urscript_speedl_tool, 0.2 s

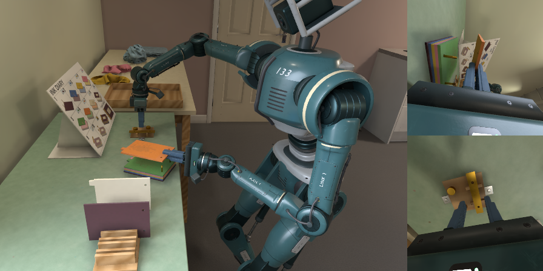R -242 541 1182, -1 100 0, 12 0 -99, 40. L -99 517 877, -96 -1 28, 3 -100 6, 4. Base. Camera 604, 2 45 89, 100 -5 0

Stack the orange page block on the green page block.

speedl(in_tool([0.000, 0.000, 0.000, 0.00, 0.00, 0.00]), a=5) # right
rq_move(161) # right
speedl(in_tool([-0.068, -0.066, 0.019, 0.03, -0.09, -0.28]), a=5) # left
rq_move(254) # left
set_base([0.000, 0.000, 0.00])
